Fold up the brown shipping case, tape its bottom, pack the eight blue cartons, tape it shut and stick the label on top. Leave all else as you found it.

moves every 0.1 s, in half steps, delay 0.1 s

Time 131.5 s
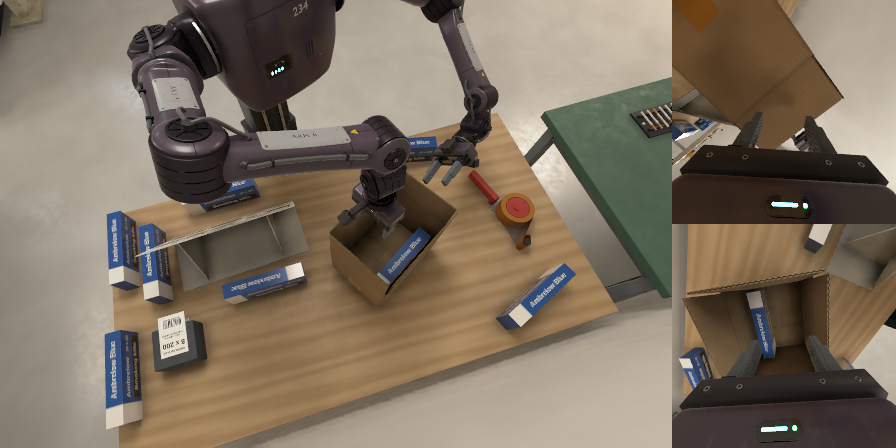C567 R514686327500600499433501574070e449592313 L562706366439510421551429451060e565650475

R373500467500518500500e385502471
R373500470500520500500e381506482
R375506471502520501500e379512490
R377518471502518501500e382522500
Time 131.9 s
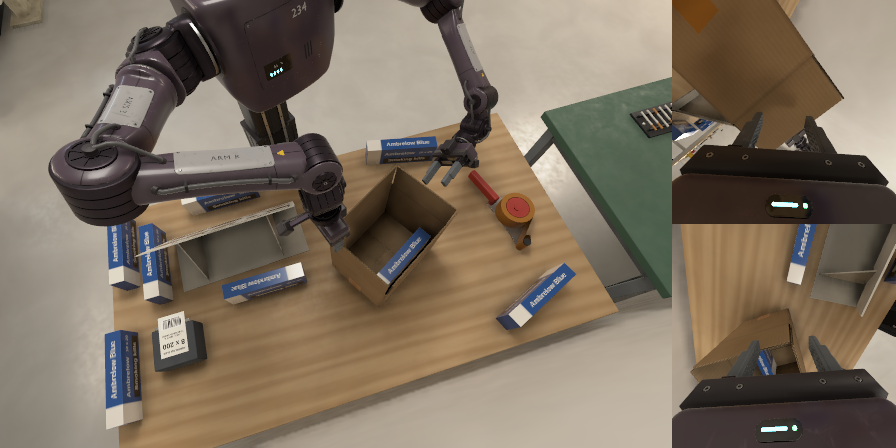C567 R487687320501600500445501583070e422592306 L562706366439510421551429451060e565650475

R385540471500518500500e396532508
R393562473499518502500e406544512
R398574474499518502500e409554517
R402576475500518500500e416548525
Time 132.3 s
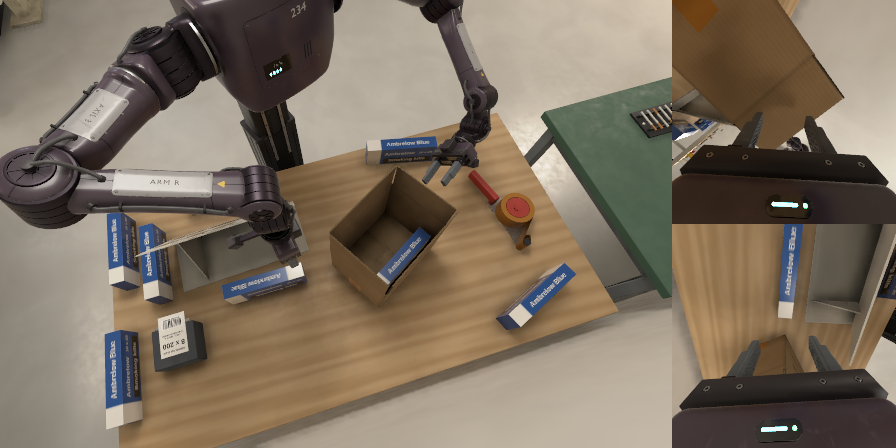C567 R463697314500600500457501590070e397599308 L562706366439510421551429451060e565650475

R404576476500518500500e424548531
R412568478500516500500e434548531
R430554485500514500500e448532530
R452536490499510502500
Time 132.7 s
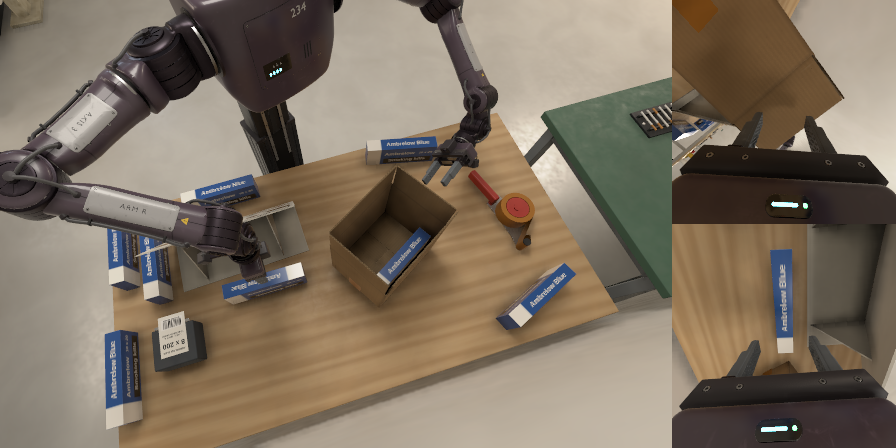C567 R443713308500600500469500595070e378610315 L562705366439510421551429451060e565650475

R475518496499504502500
hold
hold
hold
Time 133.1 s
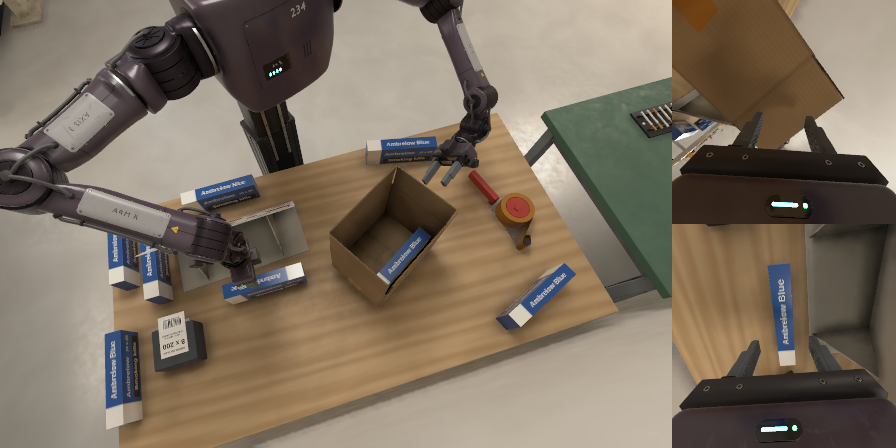C567 R438717307500600500471500596070e374612317 L562706366439510421551429451060e565650475

hold
hold
hold
R502498501
hold
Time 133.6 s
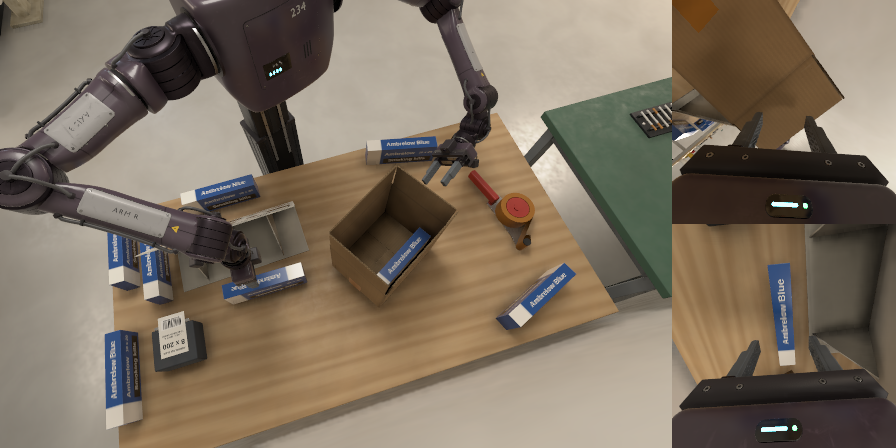C567 R438717307500600500471500596070e374612317 L562705366439510421551429451060e565650475

hold
hold
R497528503
R499560502e521520486
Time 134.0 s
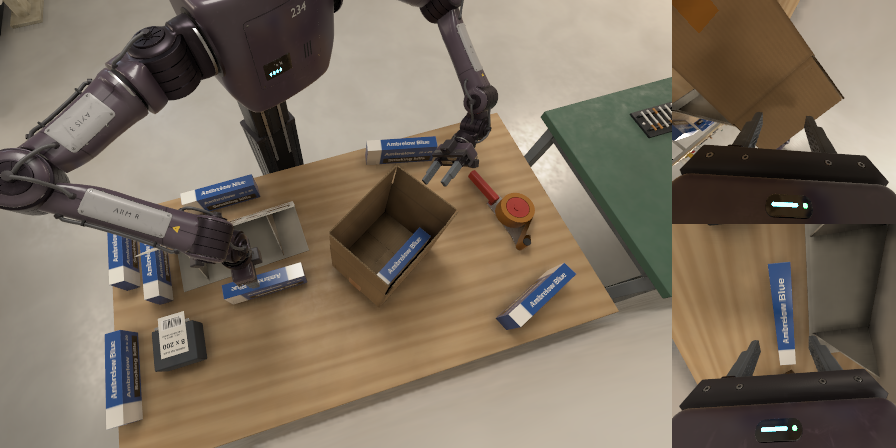C567 R439717307500600500471500596070e374612317 L562706366439510421551429451060e565650475

R500582500
R500592503
R500584503
R499568502500502497500e529534490
